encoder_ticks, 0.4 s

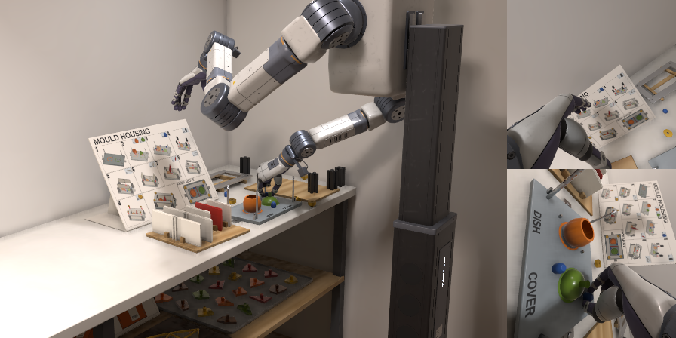R joints 17 34 -59 87 -4 -39 15, 503 -180 34, 31 -35 -88, 70 71 -3, 5, tips 16 33 124, 15 61 125, 7 44 65, -10 42 58, -21 41 52. L joints 48 11 -45 92 15 -92 45, 624 37 341, 0 0 -100, -100 0 0, 96, tips 15 12 123, 21 -106 124, 4 -106 125, -13 -107 122, -28 -104 102. Torso joints 915. Base. Camera -697 1599 666, 56 -79 -25, -82 -58 0
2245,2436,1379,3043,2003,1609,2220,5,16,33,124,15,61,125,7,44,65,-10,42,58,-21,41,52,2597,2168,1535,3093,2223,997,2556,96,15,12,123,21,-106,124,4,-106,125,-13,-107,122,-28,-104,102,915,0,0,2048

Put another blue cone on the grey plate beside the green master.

2250,2431,1369,3023,1993,1622,2234,0,16,37,123,16,57,124,7,44,65,-10,42,58,-21,41,52,2597,2168,1535,3092,2223,997,2556,96,15,12,123,21,-106,124,4,-106,125,-13,-107,122,-28,-104,102,915,0,0,2048
